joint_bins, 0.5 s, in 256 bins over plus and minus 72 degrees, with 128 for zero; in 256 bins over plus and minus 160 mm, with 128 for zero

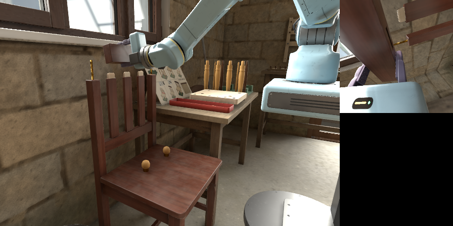R joints -82 71 -55 107 58 -35 -57, 596 352 878, 98 0 -19, -19 2 -98, 55. Torso joints 483. Camera 115 872 892, 49 -83 -25, -86 -51 1

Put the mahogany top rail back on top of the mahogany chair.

147 141 120 100 135 125 124 160 129
